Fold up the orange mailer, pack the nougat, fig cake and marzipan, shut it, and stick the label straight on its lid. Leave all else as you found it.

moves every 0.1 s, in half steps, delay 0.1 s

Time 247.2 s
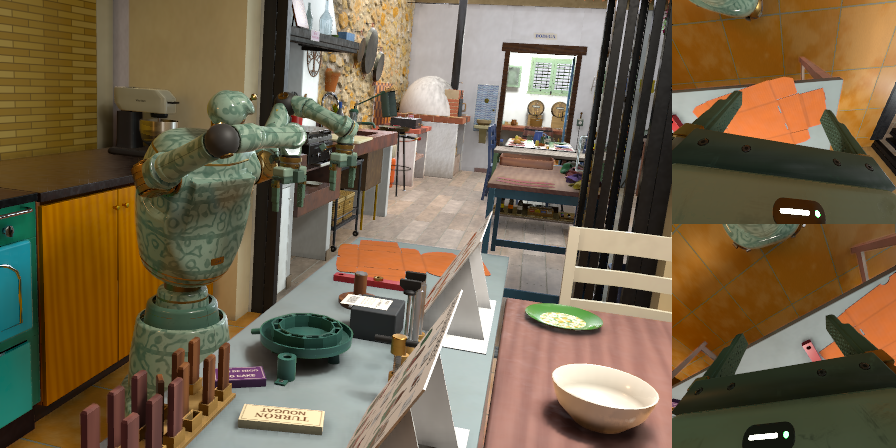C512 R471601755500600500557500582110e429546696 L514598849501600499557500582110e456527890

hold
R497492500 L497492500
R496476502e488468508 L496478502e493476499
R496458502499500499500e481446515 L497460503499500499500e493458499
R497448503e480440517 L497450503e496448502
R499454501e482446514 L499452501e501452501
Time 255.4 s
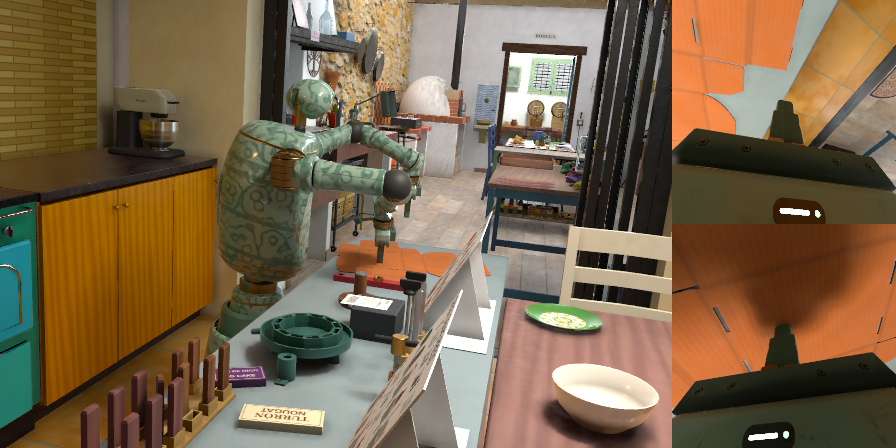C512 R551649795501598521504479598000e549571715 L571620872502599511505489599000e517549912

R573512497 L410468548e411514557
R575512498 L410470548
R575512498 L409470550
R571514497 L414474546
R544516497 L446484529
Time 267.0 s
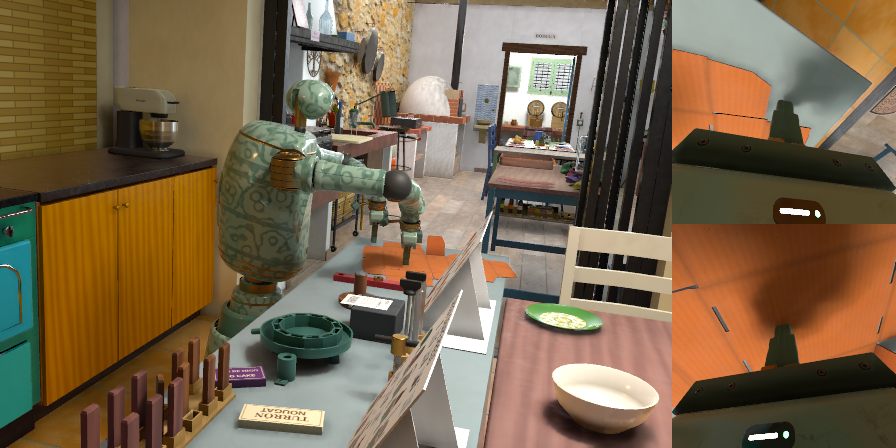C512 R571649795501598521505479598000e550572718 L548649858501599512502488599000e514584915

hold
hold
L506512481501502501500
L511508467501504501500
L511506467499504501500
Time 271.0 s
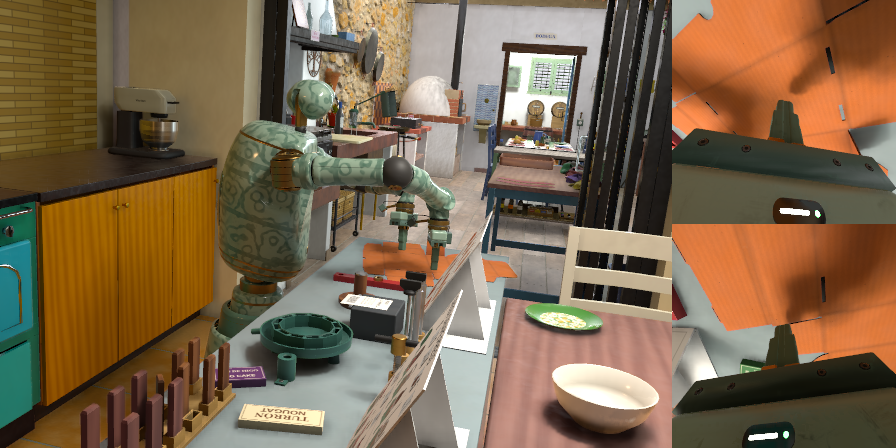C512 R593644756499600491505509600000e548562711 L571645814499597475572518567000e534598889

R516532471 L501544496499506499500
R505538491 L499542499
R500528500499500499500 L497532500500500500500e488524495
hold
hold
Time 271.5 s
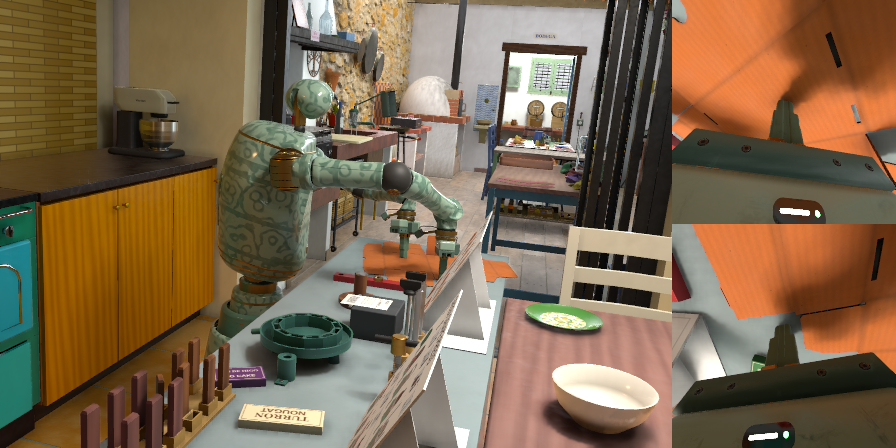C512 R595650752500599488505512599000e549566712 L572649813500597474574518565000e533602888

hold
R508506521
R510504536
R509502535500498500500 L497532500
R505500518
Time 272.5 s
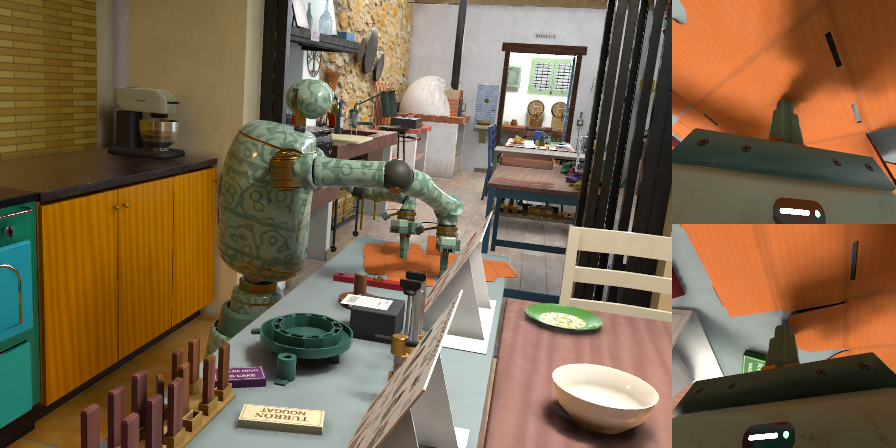C512 R596645757500599486504514599000e549563717 L572649813500597475574517565000e533601888

R501458544516500501500
R501464552518500501500
R502474564518498501500
R502488572516498501500
R503500571
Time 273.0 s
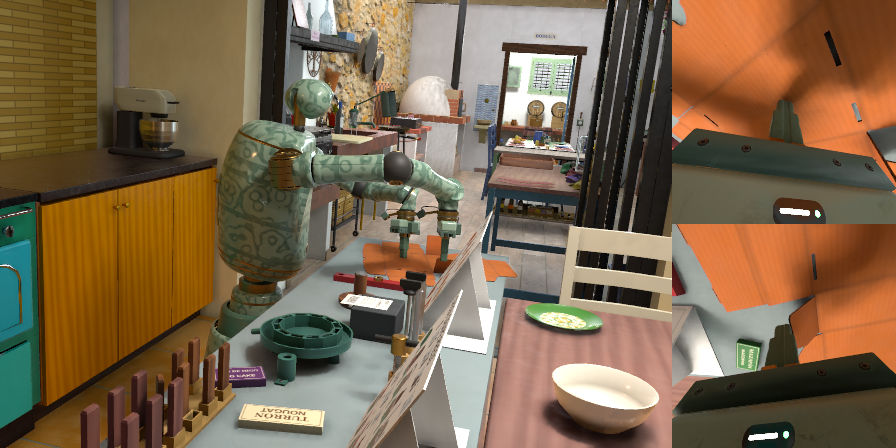C512 R597636768500600497504503600000e550560720 L572649813500597475574517565000e533601888

R505506566
R506518565
R507534558
R505544548
R504554534
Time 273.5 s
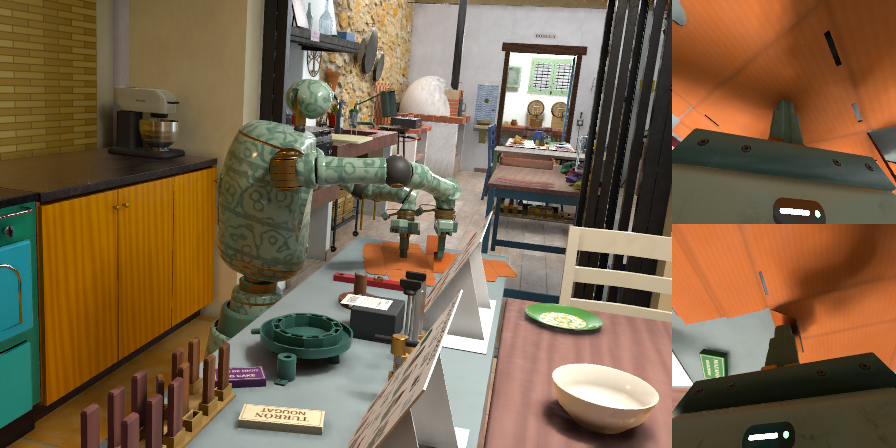C512 R597641786500600500504500600000e551566734 L572649813500597475574517565000e533601888

R504554522
R505536510
R503508503
R503470500
R500438500 L497526497
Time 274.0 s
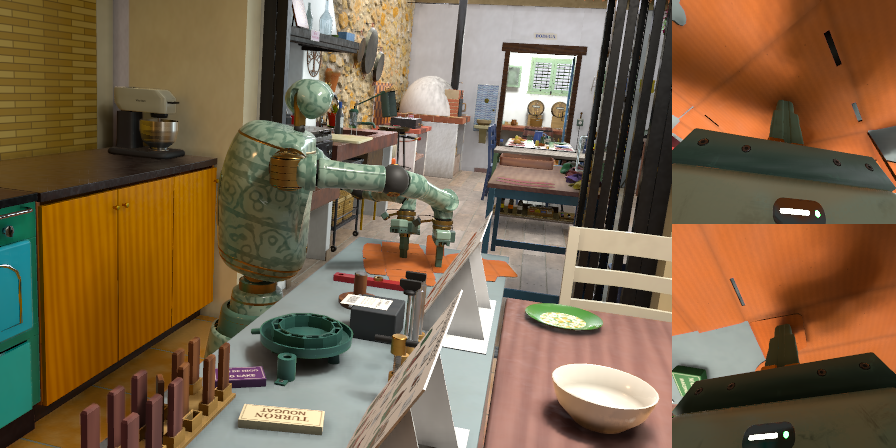C512 R597647788500600500504500600000e550570738 L572649813500597475574517565000e533601888

R486438495 L497500500
R466460493 L495470506500498500500
R443474491 L488460522504488501500
R423482492503500500500 L478470539510478501500
R424502506510500501500 L471492555513470501500
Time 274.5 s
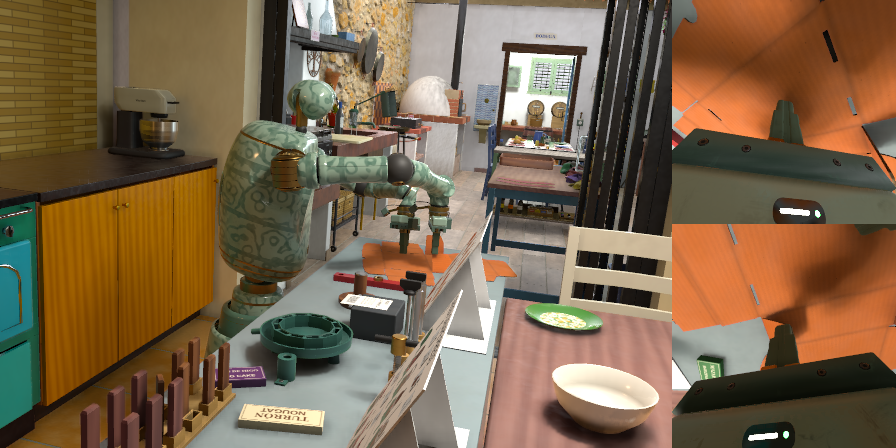C512 R589635787501600500504500600000e550559727 L570644816500597477570517569000e533597892

R435522524520500502500 L469500564516468501500
R441538538527500500500 L468504568517466502500
R445544539528500499500 L468502568517466502500
R460544529518500501500 L466502567517466502500
R479544514 L466502567516466504500
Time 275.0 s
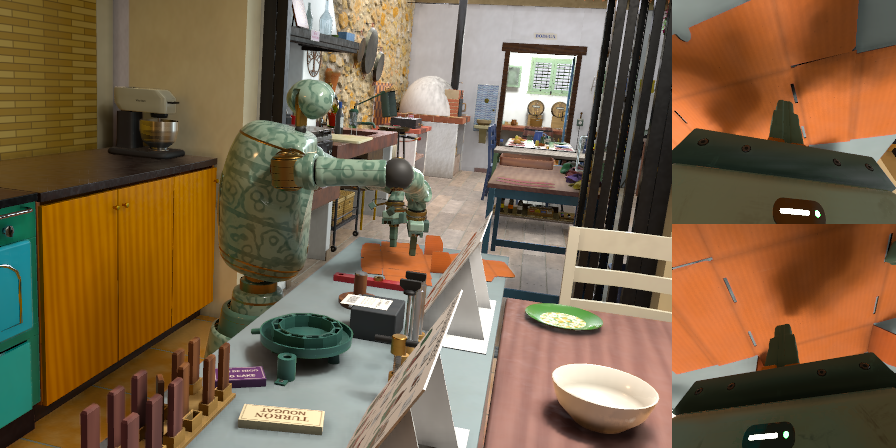C512 R573643794501598519504481598000e550567718 L562643833504600491546506589000e526591904

R493546505503500500500 L468502568516466504500
R497544500 L466502567517466502500
R500528497 L465502565517466502500
L468504565514468502500
L474512555511474502500
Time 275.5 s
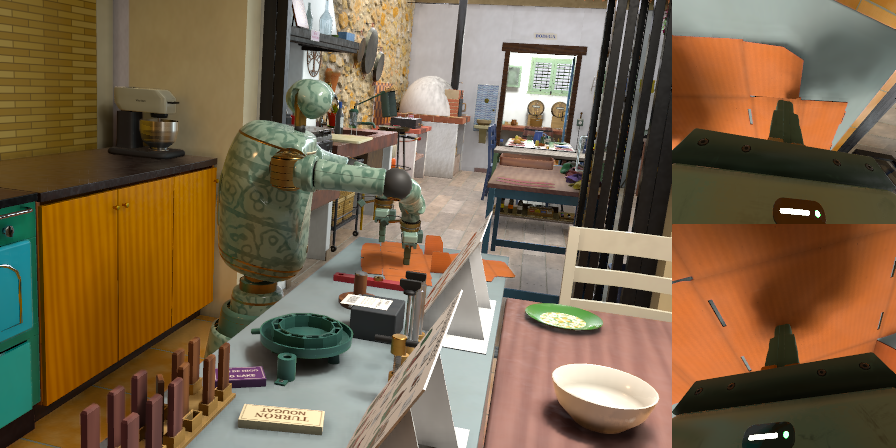C512 R571649795502598522504478598000e550571718 L553644851503600507516493598000e518585913

L481522539511480502500
L489532517
L499536504
L501526499500500500500
hold
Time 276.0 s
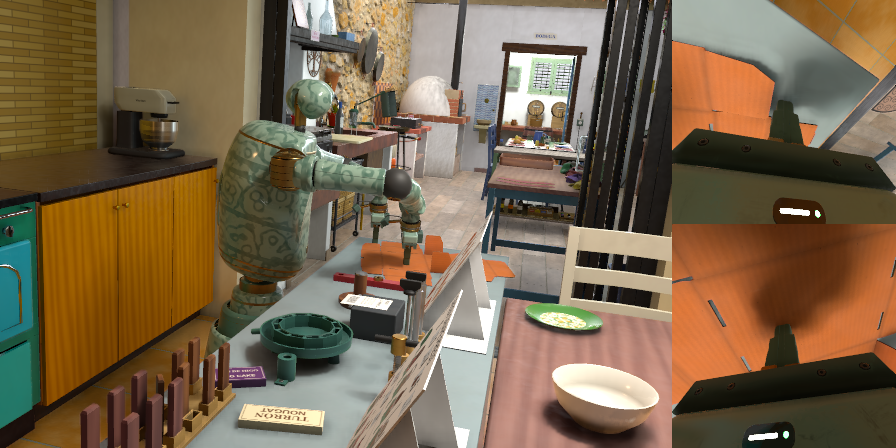C512 R571649795502598522504478598000e550571718 L549650858501599513504487599000e515587914

hold
L494510486
L486508477
L485506472
L491502481
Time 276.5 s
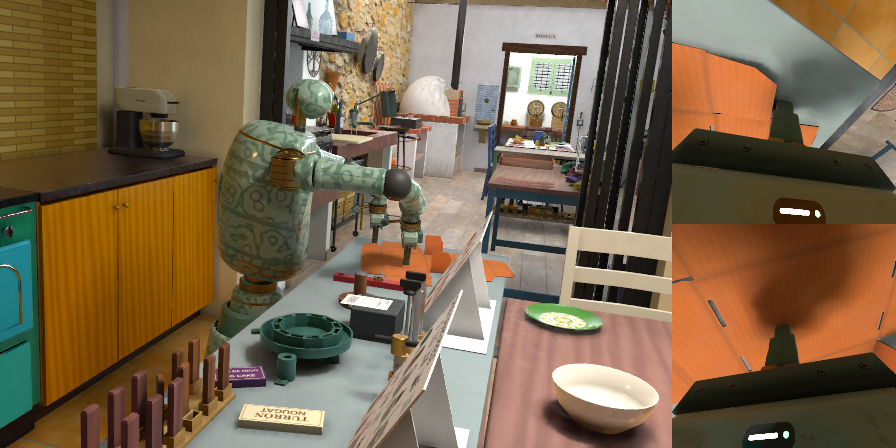C512 R571649795502598521504479598000e550571718 L548650856501599514504486599000e516587913

L495496487
L498486487
L499472486
L502462480
L502458472493500502500
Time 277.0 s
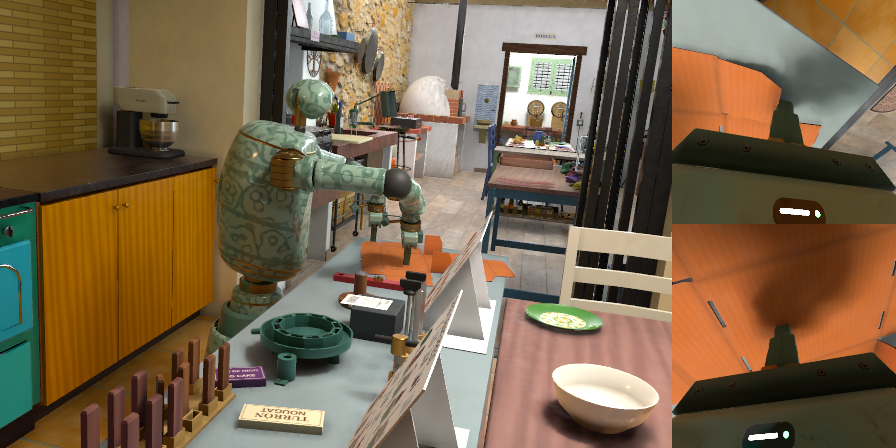C512 R571649795502598521504479598000e550571718 L547645853501599513504486599000e518585912

L501458460486500501500
L501464452483500501500
L500472443483500501500
L500484435486500501500e530510473
L500492435
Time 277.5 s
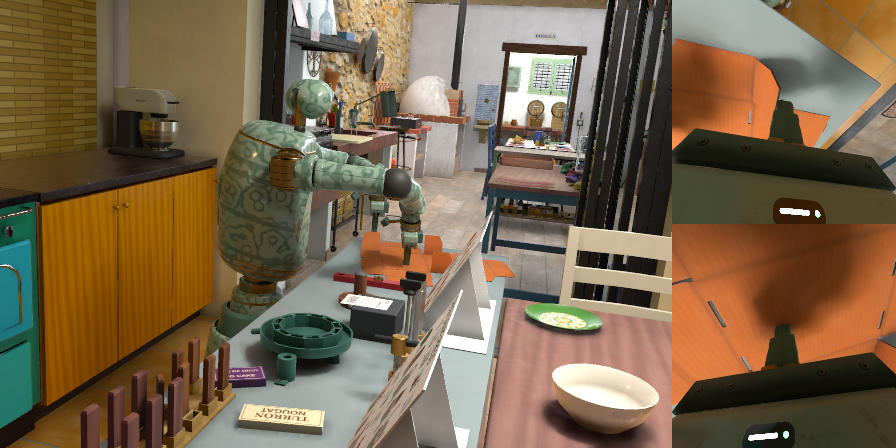C512 R571649795502598521504479598000e550571718 L547636843500600503504497600000e523582909

L500504435
L500518438
L499534442
L498544452
L498552466
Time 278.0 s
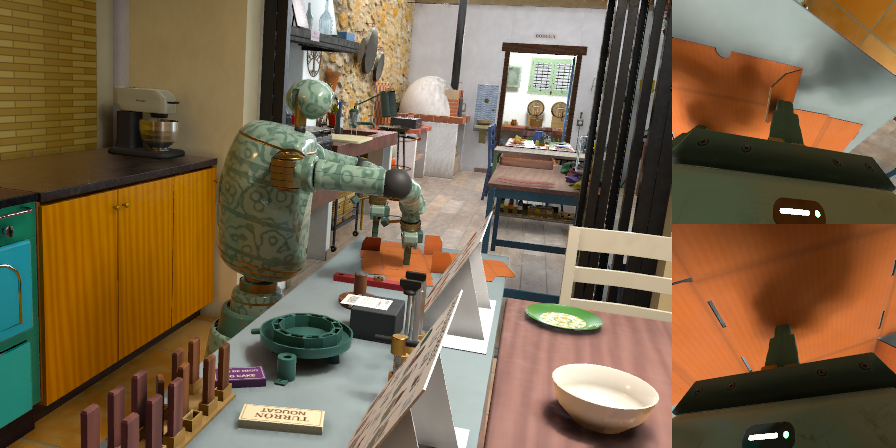C512 R571649795502598521504479598000e550571718 L546641827500600501504499600000e533588896

L499552477
L499534489
L501506496
L503474497
L508442500e510466504
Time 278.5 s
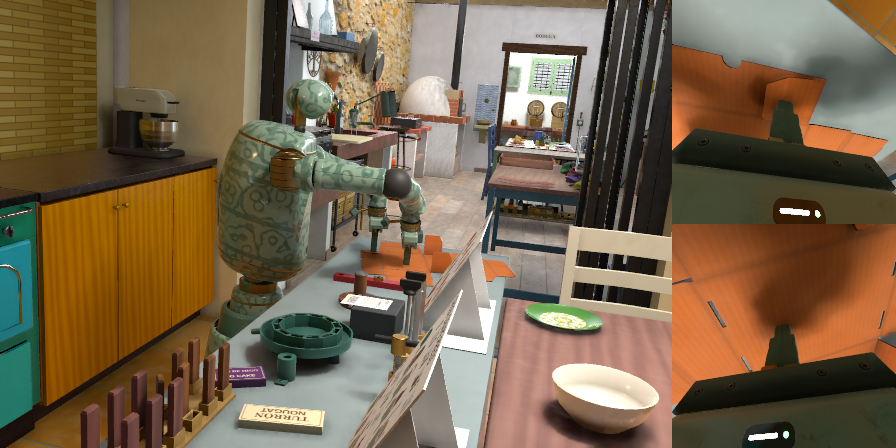C512 R571649795502598521504479598000e550571718 L546647823500600501504499600000e535590894

L527440506
R499516501 L546460509
R497488497 L564478510
R493458493499500501500 L570488507499506501500
R480452474494500500500 L555498499494522497500
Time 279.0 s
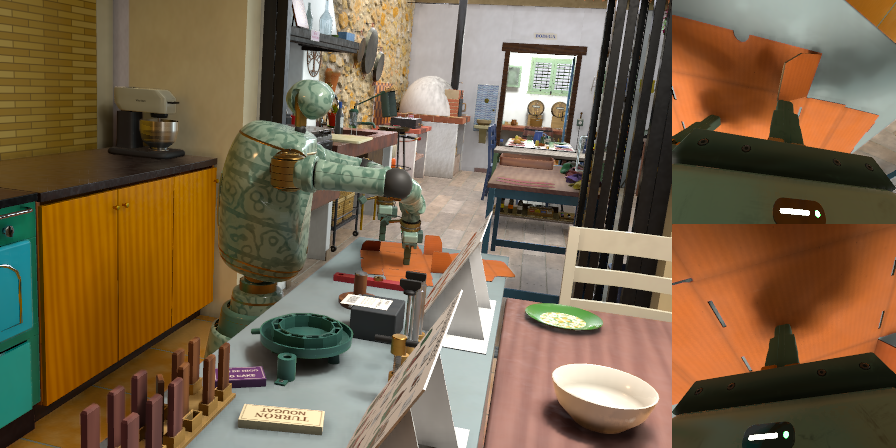C512 R571648795501598521504479598000e550569717 L556636824500600500504500600000e537584893

R462472452489500501500 L533508487487540494500
R444494430483500501500 L523516478483548492500
R435502417479500502500 L521518474484550494500
R429504408478500504500 L520518472484550494500e488546489
R429502406476500503500e482478454 L519516474484550494500
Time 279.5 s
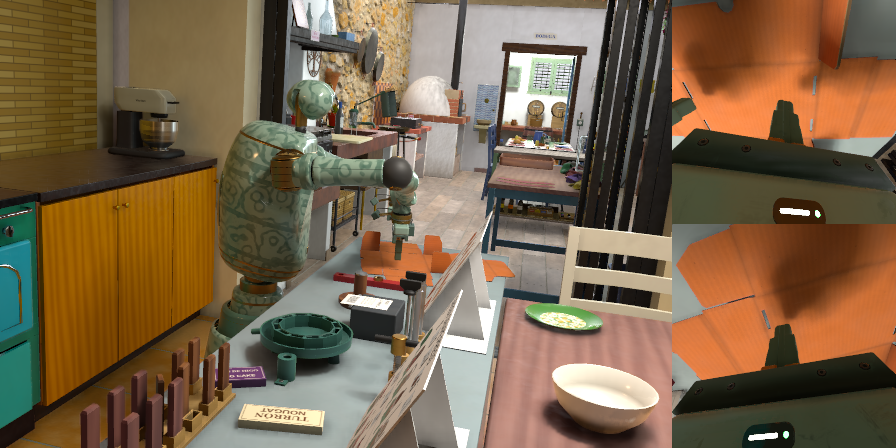C512 R559643779501600508504492600000e547560707 L565639820502599488541510591000e535594892

R429502406477500501500 L519518476484550494500
R432504411477500501500 L516522477484548494500
R443512426482500502500 L511530483488534495500
R458520448487500502500 L507538490493520496500
R476532473490500502500 L504542496
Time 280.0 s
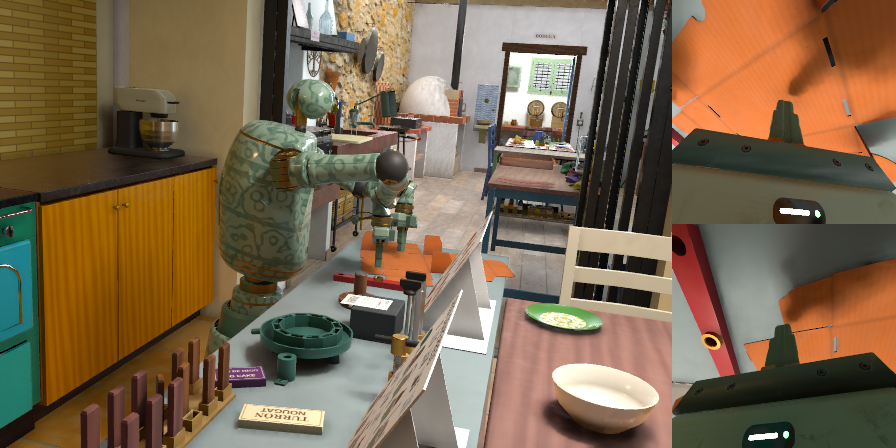C512 R543645757500600491504509599000e543557697 L569645814499597476572517567000e532603889

R491538492 L500542497
R497526500 L497528500500500500500
L499528501
R503504500
hold
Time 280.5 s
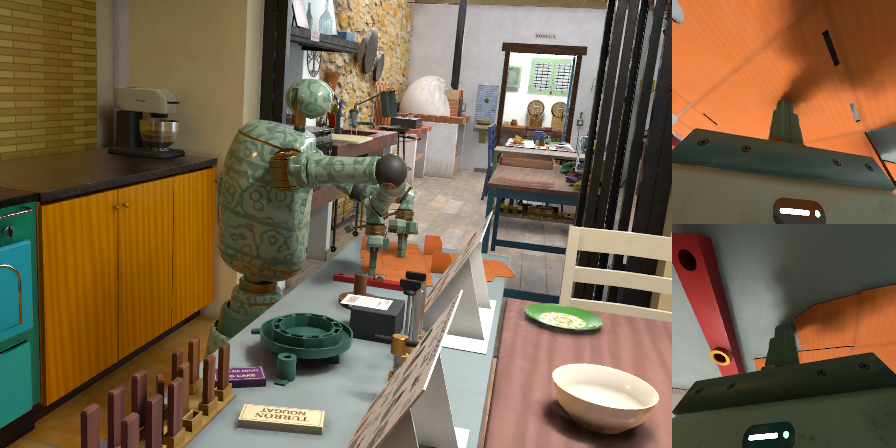C512 R540650755500599488504512599000e544560699 L570649814500597474574518565000e531604888

R504504501
R508504510500498500500
R512504519 L497528500
R514502521
R511500515503498500500 L497528500
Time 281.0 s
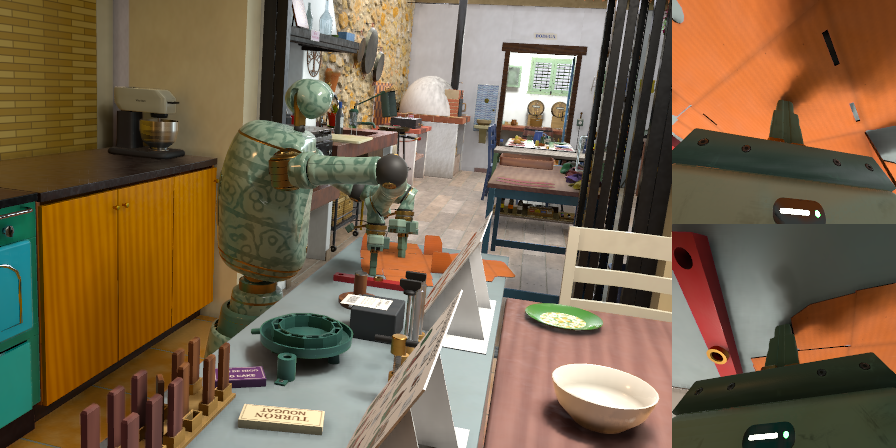C512 R541650757499599487503513599000e545560701 L570649814500597474574517565000e531604888

R506492508
R506482508
R506468514
R508462521
R507458531507500498500
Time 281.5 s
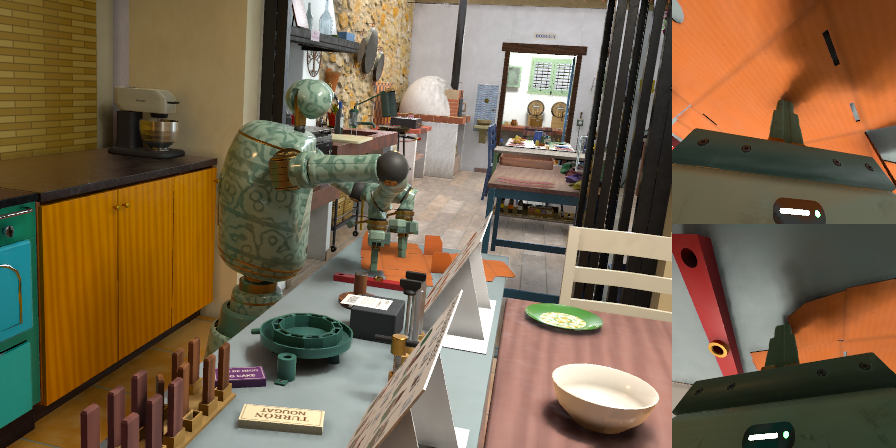C512 R541645758499599487503513599000e544557702 L570649814500597475574517565000e531604888

R509456541515500498500
R508462551518498498500
R510470560518498498500
R510484569515498498500
R509500570
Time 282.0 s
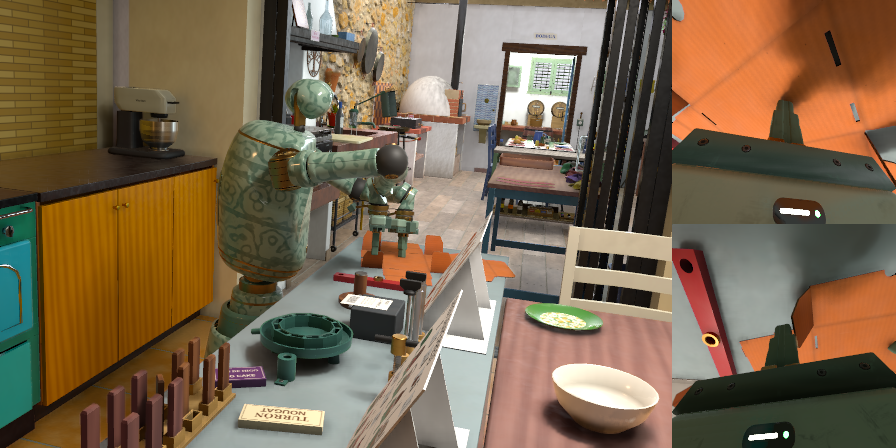C512 R542636773500600499503501600000e545554704 L570649814500597475574517565000e531604888

R505506566
R504518564
R504532558
R505544548
R503552532
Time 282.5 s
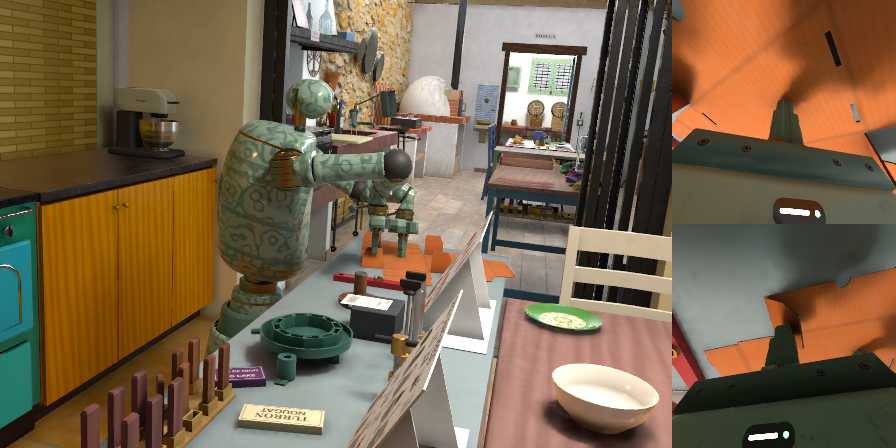C512 R543643787500600499502501600000e549560720 L570649814500597475574517565000e531604888

R502552521
R502534510
R502508504
R500474500
R497444500 L496524496
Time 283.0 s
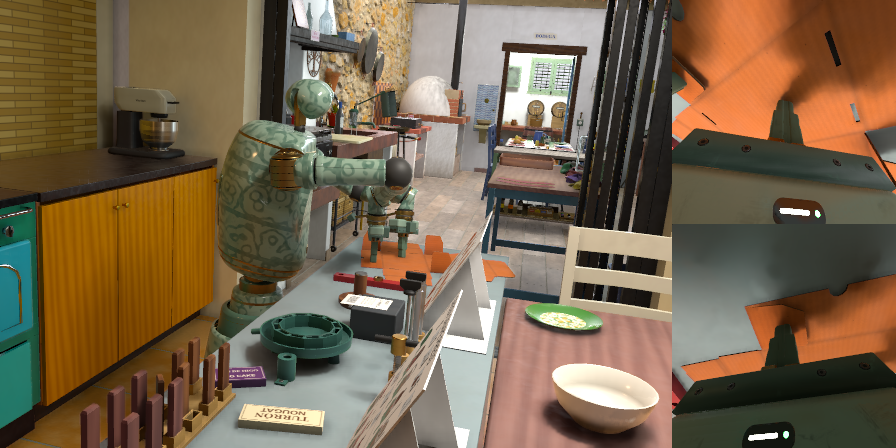C512 R543646789500600500502500600000e550563723 L570649814500597475574517565000e531604888

R486442498503500500500 L496508496
R470460497507500501500 L498492490497496503500
R447476495513500501500 L511486458485484511500
R430484493514500499500 L523486424473472521500
R440494486513500501500 L531492407467466527500
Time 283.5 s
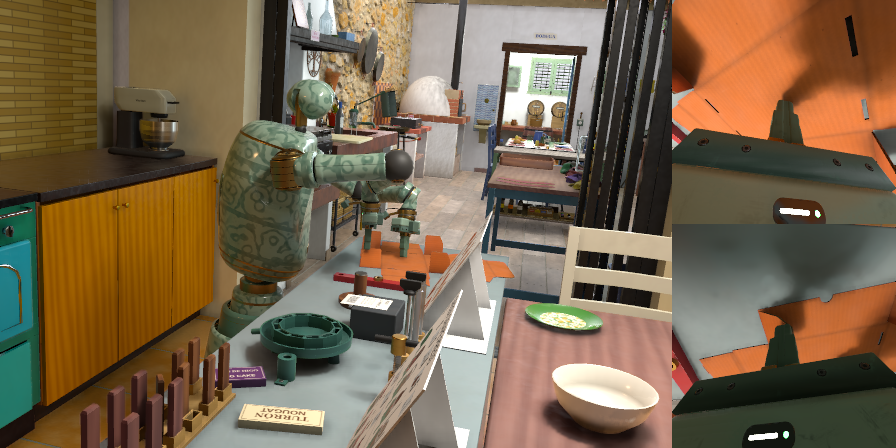C512 R533636788501600507502493600000e549558717 L573647806495594465565529570000e534605884

R463502475510500501500 L534492404466466526500e513530439
R485512451510500501500 L535492405464464524500
R494520438511500499500 L534492404466464526500
R498514455508500500500 L535490405467464524500
R498506482 L533494411468466523500
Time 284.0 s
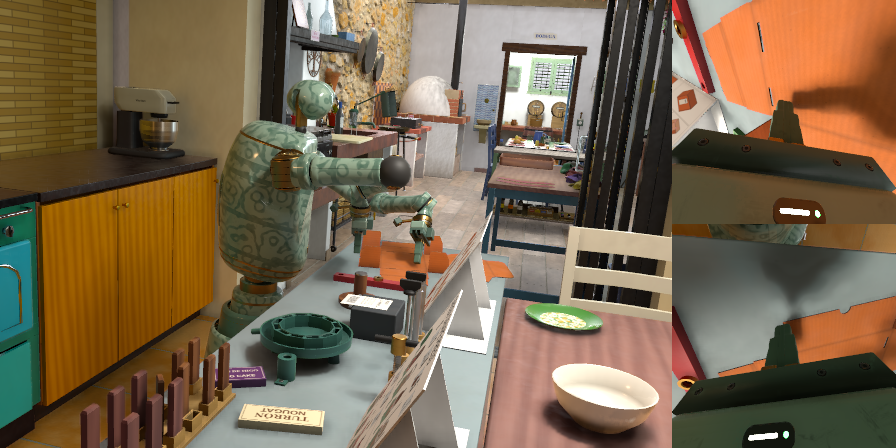C512 R528639777501598517502483598000e545561702 L583645779490575434528565570000e537611867

L522510447478478515500
L508528480
L500534497
L500530500
L499532501
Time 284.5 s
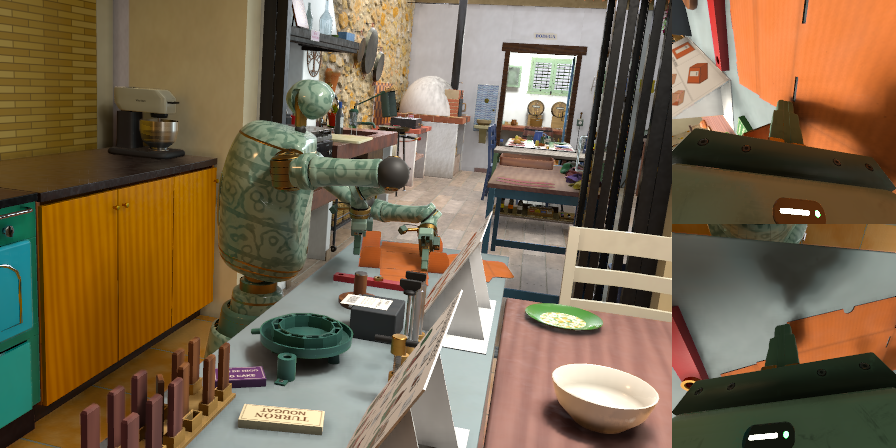C512 R528639777501599517502483599000e545561701 L585648774492568428520572566000e535615861

hold
hold
hold
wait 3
R506500500
hold
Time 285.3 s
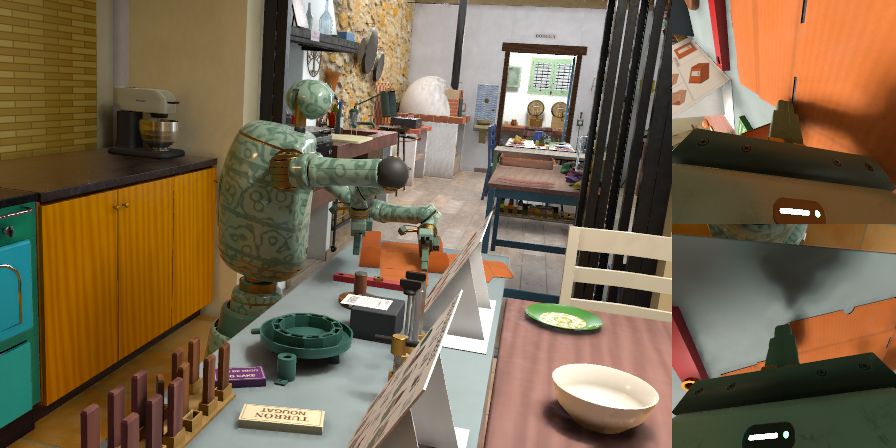C512 R528639777501599517502483599000e545562701 L585648774491568427520573565000e535615861

hold
hold
R499500510501506501500
R497500519501510501500
R505500515
R517500505
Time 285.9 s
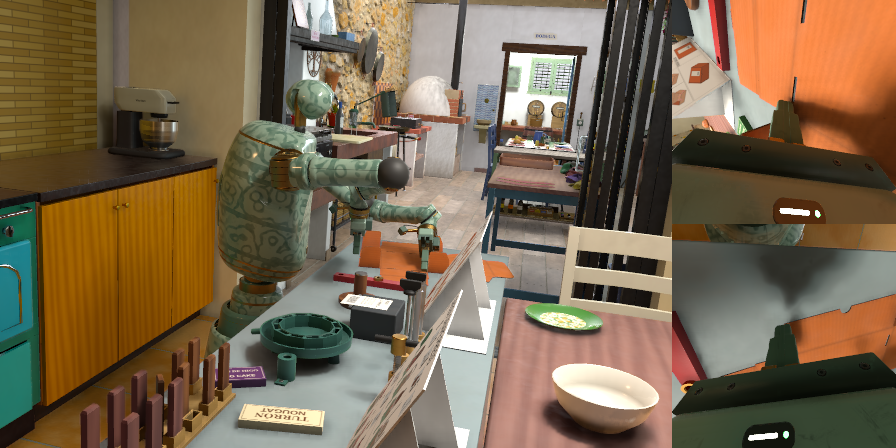C512 R528639780501599517507483598000e546562704 L585648774491568427520573565000e535615861

R530488497
R537476495
R547468496
R555470496
R562478494
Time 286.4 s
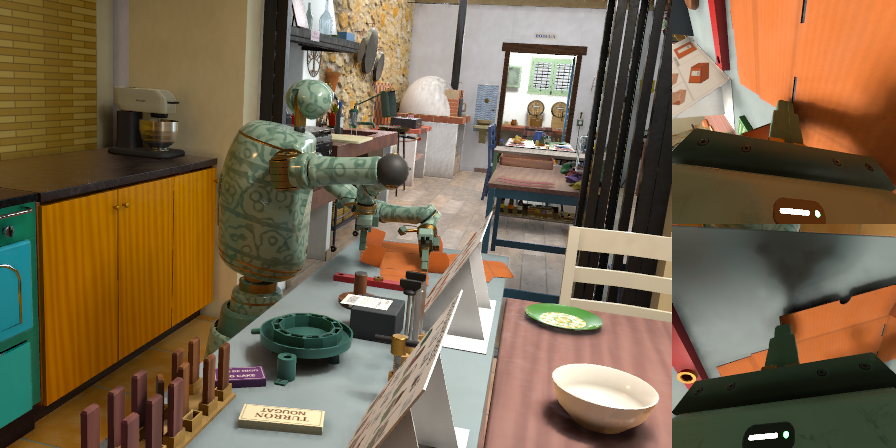C512 R535633779501598517507483598000e544558700 L585648774492568427520573565000e535615861

R565488494
R565500494
R563508493499502499500
R561520493
R555520490
